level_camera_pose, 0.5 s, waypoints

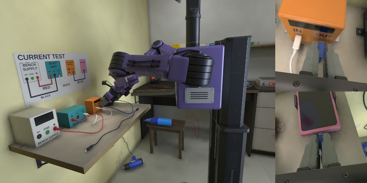R -181 300 1139, -65 69 31, 42 0 91, 11. L -256 300 1011, -68 68 28, 38 0 92, 15. Base. Camera 360, -1 22 98, 100 7 0
R455575535435569531542500591011 L436575503432568528538500592015 B500500500

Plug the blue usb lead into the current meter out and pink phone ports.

R451575537434569531542500591000 L432575504432567528538500592000
